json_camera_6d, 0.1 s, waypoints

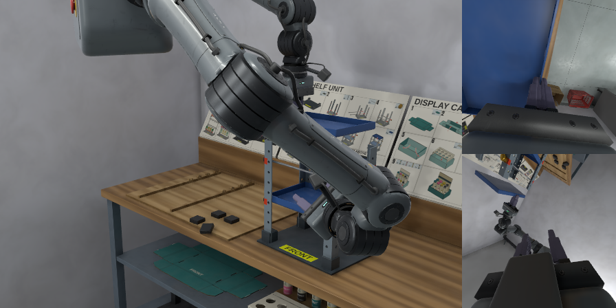R 152 75 1198, -30 -27 91, -69 72 -2, 38. L 165 -79 1602, 2 97 23, -76 17 -63, 3. Base. Camera 754, -1 -96 -28
{"right": {"position": [0.152, 0.075, 1.198], "rotation": [0.654, 0.640, 0.404, -0.694, 0.720, -0.018], "gripper": 0.038}, "left": {"position": [0.165, -0.079, 1.602], "rotation": [0.655, 0.163, -0.738, -0.756, 0.167, -0.633], "gripper": 0.003}, "base": [0.000, 0.000, 0.000]}

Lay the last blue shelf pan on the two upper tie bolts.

{"right": {"position": [0.152, 0.076, 1.198], "rotation": [0.658, 0.636, 0.403, -0.689, 0.724, -0.017], "gripper": 0.038}, "left": {"position": [0.167, -0.075, 1.605], "rotation": [0.661, 0.093, -0.745, -0.750, 0.133, -0.648], "gripper": 0.000}, "base": [0.000, 0.000, 0.000]}
